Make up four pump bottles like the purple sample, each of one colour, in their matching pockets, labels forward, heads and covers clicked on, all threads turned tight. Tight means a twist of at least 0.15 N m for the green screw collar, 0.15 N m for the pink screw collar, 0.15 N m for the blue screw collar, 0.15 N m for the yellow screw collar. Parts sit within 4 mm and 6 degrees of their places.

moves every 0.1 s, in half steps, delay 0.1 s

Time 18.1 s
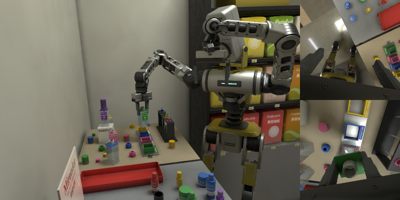C514 R486598565500600500582500558046e514522628 L560541474500600500414500551110e631499475

R513498426497444499500
R513502426498444501500
R512508428500444500500
R511516429500444500500
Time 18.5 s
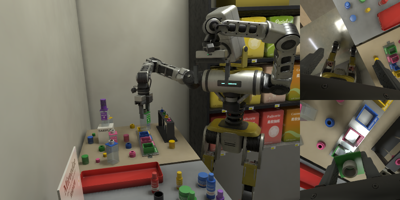C514 R490598549500600500550500587046e501535619 L560541474500600500414500551110e631499475

R508530437500446500500
R506542447500446500500e477608438
R504544464500444500500e491556464
R504540482498448501500e499524485
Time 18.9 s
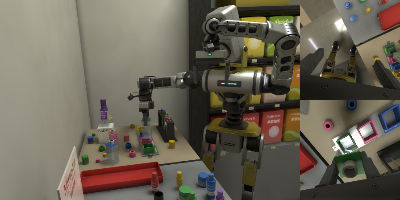C514 R492604535500600500509500600046e492563606 L560541474500600500414500551110e631499475

R502526495498468501500
hold
hold
hold
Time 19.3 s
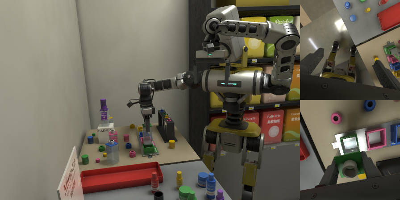C514 R492610533500600500484500599046e491566604 L560541474500600500414500551110e631499475

R502508499
R502518499
R500526500
R500528500
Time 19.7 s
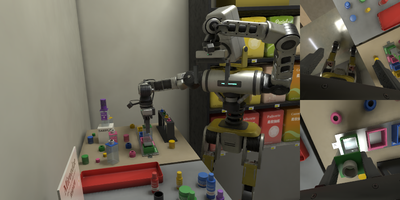C514 R492612532500600500484500599046e492567604 L560541474500600500414500551110e631499475

R500532500
R500534500
R500524500
R500516500
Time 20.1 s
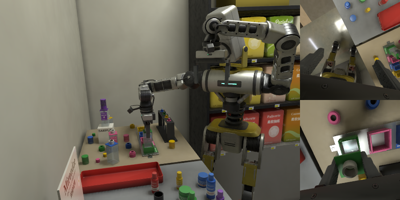C514 R492619532500600500485500599046e492568605 L560541474500600500414500551110e631499475

hold
hold
hold
R500496500500500500524
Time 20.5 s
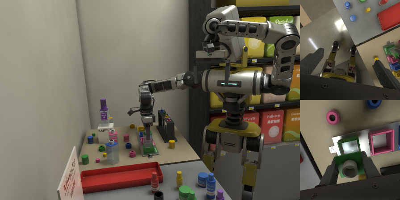C514 R492621532500600500485500599046e492568605 L560541474500600500414500551110e631499475

R500490500
R500470500
R498450501500504500500
R488442499500526500500
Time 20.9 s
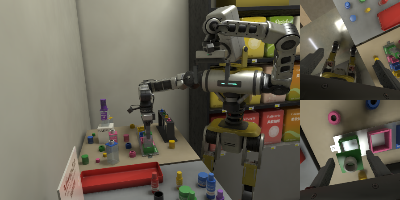C514 R492616532500600500485500599070e492567605 L560541474500600500414500551110e631499475

R474446498500548500500
R445470497502560499500
R419494499502564499500
R408510505500564500500
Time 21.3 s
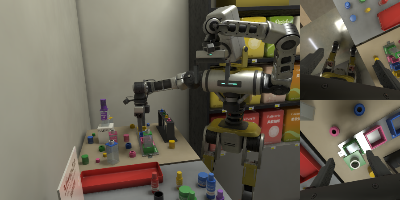C514 R483607532500600500522500598070e491567603 L560541474500600500414500551110e631499475

R405512513500564500500
R404506518500564500500
R405500525501564502500
R408494532499564503500
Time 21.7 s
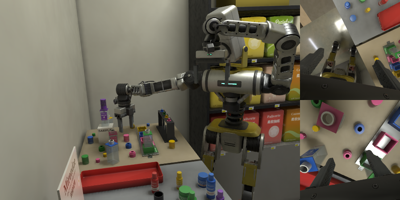C514 R462609535501600500566499575070e490569600 L560541474500600500414500551110e631499475

R415490535499564503500
R433496532501564502500
R457504522501560502500
R479506511501536502500
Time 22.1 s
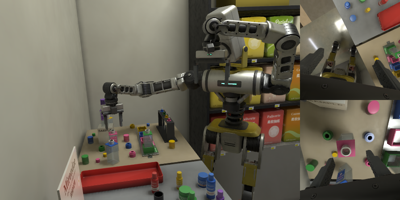C514 R446608542501600500594499535070e490569597 L560541474500600500414500551110e631499475

R493502504501512502500
hold
hold
R502522499
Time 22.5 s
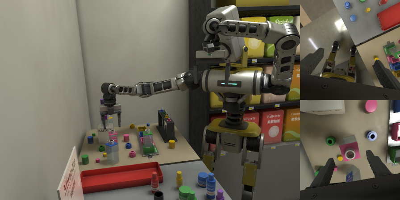C514 R444608543500600500597500524070e490569596 L560541474500600500414500551110e631499475

R502546499
R500560500
R500562500
R500544500
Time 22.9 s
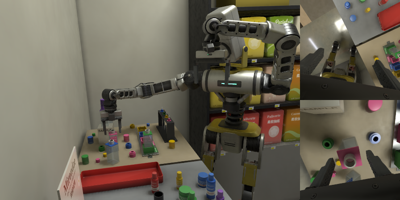C514 R444618543500600500597500525070e490571597 L560541474500600500414500551110e631499475

R500522500
R500508500
hold
hold
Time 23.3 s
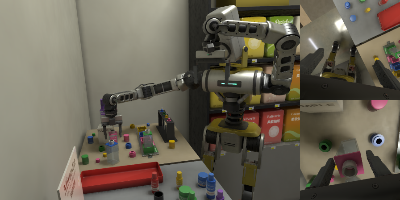C514 R444623543500600500597500525070e491573597 L560541474500600500414500551110e631499475

R500498500500500500471
hold
hold
hold
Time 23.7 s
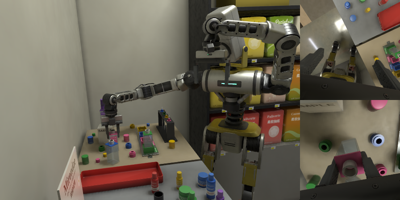C514 R444623543500600500597500525045e491573597 L560541474500600500414500551110e631499475

hold
R500498500
R500494500500498500500
R502480499500490500500
R507464501500480500500
R526456502500462500500
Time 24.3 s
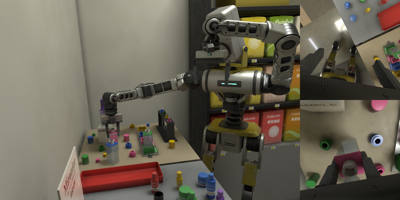C514 R444620543500600500595500530046e491572598 L560541474500600500414500551110e631499475

R547456505499446498500
R564466510499440498500
R573474514500440500500
R578480516500440500500
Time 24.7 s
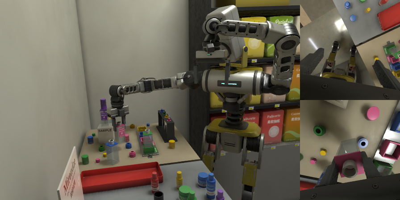C514 R456612544500600500576500565046e491564605 L560541474500600500414500551110e631499475

R581482517499440498500
R581486521499440498500
R580490524501440497500
R579494527501440497500
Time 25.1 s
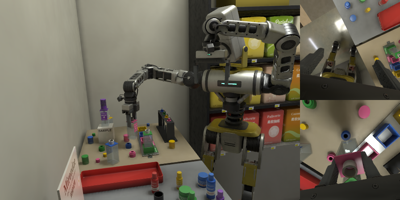C514 R473608549499600500539500592046e496543615 L560541474500600500414500551110e631499475

R574498525499440498500
R558508520499440498500
R536516513500444500500
R517512507500466500500
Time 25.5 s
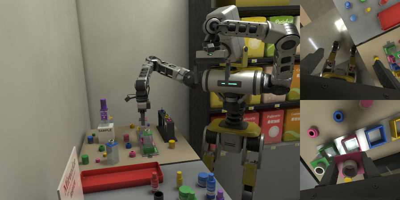C514 R487609554500600500494500600046e503530620 L560541474500600500414500551110e631499475

hold
R500500500
hold
R500502500
R500510500
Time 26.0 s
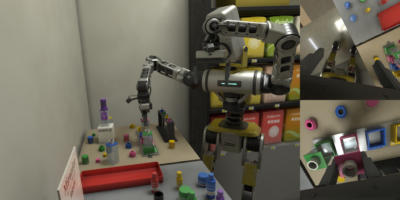C514 R489610554500600500484500599046e504529620 L560541474500600500414500551110e631499475

R500518500
R500524500
R500528500
R500532500
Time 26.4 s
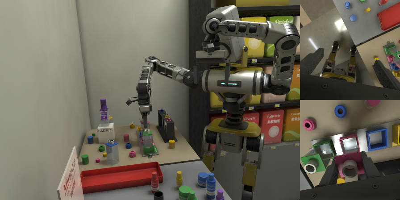C514 R489613554500600500484500599046e503531619 L560541474500600500414500551110e631499475

R500532500
R500526500
R500516500
R499506498
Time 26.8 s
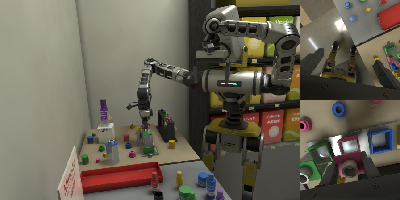C514 R489620554500600500484500599046e501534618 L560541474500600500414500551110e631499475

hold
R500500500
hold
R500500500500500500524
R500498500
